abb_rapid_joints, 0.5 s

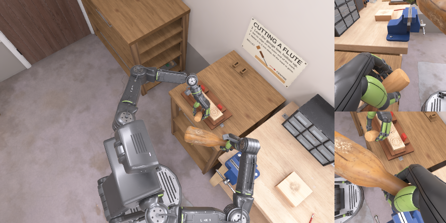R joints 85 26 -71 85 99 -89 12, 458 -44 1082, -46 -10 -88, 51 78 -36, 0, tips 17 49 120, 22 55 125, 7 45 121, -11 43 119, -27 53 108. L joints 65 61 -72 92 121 -61 -22, 452 202 980, -38 -36 -85, -66 75 -3, 32, tips 15 -23 124, 21 -70 125, 4 -69 125, -12 -65 122, -27 -66 109. Torso joints 465. Base. Camera 95 -264 2278, 14 39 -91, 93 -38 -2
T_ROB_R: MoveAbsJ [85.4,26.1,-70.7,85.1,99.1,-89.0,12.1], vmax, fine, tool0;
T_ROB_R: g_MoveTo 0.0;
T_ROB_R: Set_thumb [17.4,48.8,120.1];
T_ROB_R: Set_index [21.7,54.6,124.7];
T_ROB_R: Set_middle [6.6,45.2,121.5];
T_ROB_R: Set_ring [-11.0,43.1,118.9];
T_ROB_R: Set_little [-26.9,52.6,108.4];
T_ROB_L: MoveAbsJ [65.4,60.6,-71.8,92.0,121.0,-60.9,-21.7], vmax, fine, tool0;
T_ROB_L: g_MoveTo 32.1;
T_ROB_L: Set_thumb [15.1,-22.5,124.2];
T_ROB_L: Set_index [20.9,-70.4,125.1];
T_ROB_L: Set_middle [4.3,-68.9,125.2];
T_ROB_L: Set_ring [-12.3,-64.5,121.8];
T_ROB_L: Set_little [-27.3,-66.1,108.9];
Set_torso [465.2];
Set_base [0.0,0.0,0.0];

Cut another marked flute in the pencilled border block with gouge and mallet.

T_ROB_R: MoveAbsJ [83.7,16.7,-75.9,76.2,85.4,-78.7,23.3], vmax, fine, tool0;
T_ROB_R: Set_thumb [18.4,77.8,102.1];
T_ROB_R: Set_index [18.4,21.8,104.2];
T_ROB_R: Set_middle [5.4,39.6,118.0];
T_ROB_R: Set_ring [-11.0,42.8,118.8];
T_ROB_R: Set_little [-27.4,53.4,108.4];
T_ROB_L: MoveAbsJ [65.3,60.6,-71.9,92.1,120.9,-60.7,-21.7], vmax, fine, tool0;
T_ROB_L: g_MoveTo 17.0;
T_ROB_L: Set_thumb [18.8,-59.6,110.2];
T_ROB_L: Set_index [20.2,-48.4,118.1];
T_ROB_L: Set_middle [4.7,-58.2,121.3];
T_ROB_L: Set_ring [-11.9,-60.2,120.6];
T_ROB_L: Set_little [-27.2,-66.1,108.9];
